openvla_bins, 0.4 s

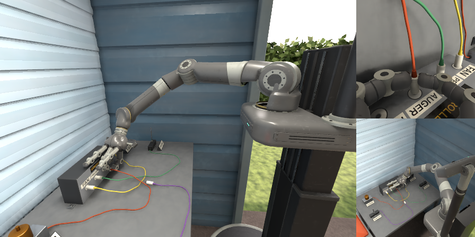R -323 243 750, -18 93 -31, -17 -34 -93, 6, tips 0 -18 157, 30 125 156, 0 12 159, -30 126 156. Base. Camera 509, -2 -95 -31

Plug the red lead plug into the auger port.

120 128 129 128 128 128 0 128 128 128 128 128 128 128 128 128 128 128 128 128 128 128
